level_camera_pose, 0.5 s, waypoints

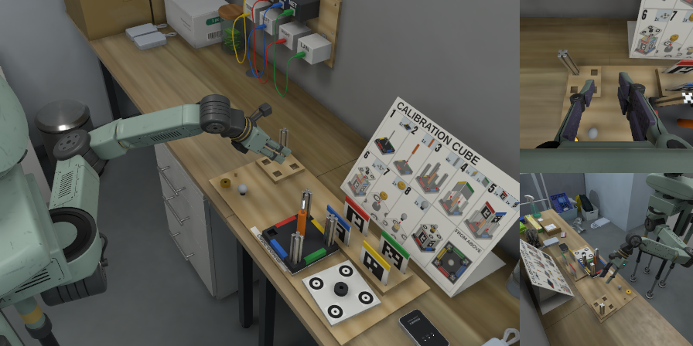R 50 826 979, 59 72 37, 54 -1 -84, 40. Base. Camera 985, 1 68 73, 100 -1 0
R513707495559572537554499416040 B500500500

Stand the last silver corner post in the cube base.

R513712525558572537554500416040
